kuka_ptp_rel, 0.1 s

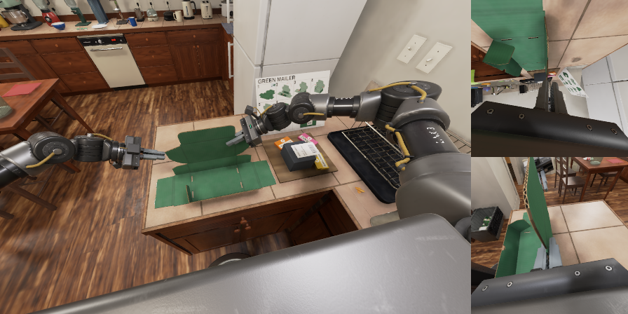R joints 86 42 -106 101 -19 19 60, 548 -80 189, 7 85 -52, 99 1 15, 2. L joints 68 53 -78 96 -41 25 33, 554 189 165, 11 -84 -53, 95 -7 31, 6. Torso joints 870. Head -12 52. Camera 122 -15 644, 60 -13 -79, -21 -98 0

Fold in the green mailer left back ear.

R: PTP_REL {A1 0.05, A2 0.02, A3 0.02, A4 0.24, A5 -0.03, A6 -0.22, A7 0.06}
R: GRIP(0.0)
L: PTP_REL {A1 0.17, A2 0.26, A3 -1.42, A4 -1.00, A5 1.36, A6 0.12, A7 -9.39}
L: GRIP(0.0)
